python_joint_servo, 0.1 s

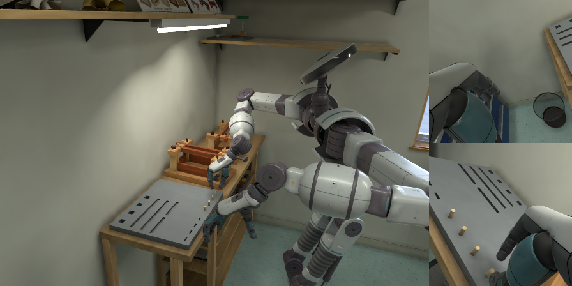R joints 99 58 -113 139 23 -69 89, 506 -142 85, 5 1 -100, 98 17 6, 10, tips 22 37 153, 24 80 155, 9 55 93. L joints 105 104 -88 131 72 -58 32, 480 497 265, 0 0 -100, -100 0 0, 119, tips 22 14 152, 30 -130 154, 6 -130 154. Torso joints 529. Base. Camera 563 1358 920, -2 -93 -37, -100 2 2
right.servo_j([1.723, 1.019, -1.970, 2.424, 0.404, -1.196, 1.551])
right.gripper.move(0.010)
right.move_thumb(0.022, 0.037, 0.153)
right.move_index(0.024, 0.080, 0.155)
right.move_middle(0.009, 0.055, 0.093)
left.servo_j([1.829, 1.820, -1.541, 2.287, 1.259, -1.015, 0.559])
left.gripper.move(0.119)
left.move_thumb(0.022, 0.014, 0.152)
left.move_index(0.030, -0.130, 0.154)
left.move_middle(0.006, -0.130, 0.154)
torso.move(0.529)
base.move(0.000, 0.000, 0.000)

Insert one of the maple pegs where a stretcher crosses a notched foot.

right.servo_j([1.723, 1.021, -1.970, 2.425, 0.405, -1.196, 1.549])
right.move_thumb(0.022, 0.036, 0.154)
left.servo_j([1.829, 1.820, -1.542, 2.286, 1.260, -1.013, 0.558])
